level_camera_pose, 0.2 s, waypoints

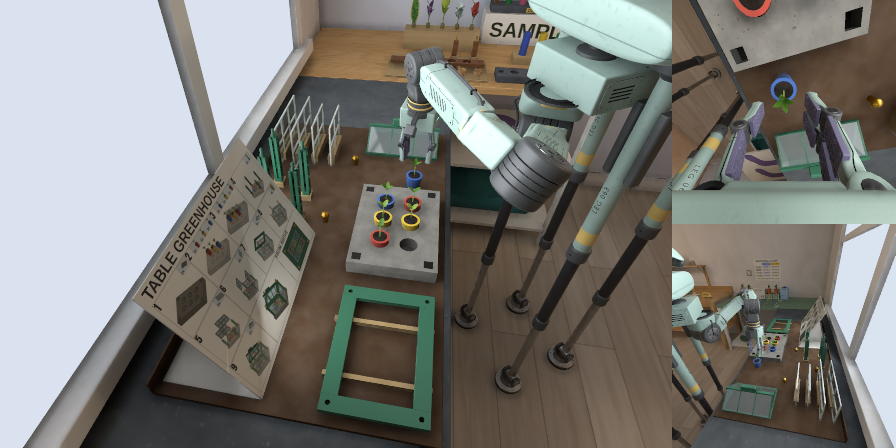R 194 626 911, 6 99 12, -90 0 44, 51. Base. Camera 750, -2 69 72, 100 2 0
R548657478506599512410500544051 B500500500

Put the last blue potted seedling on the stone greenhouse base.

hold
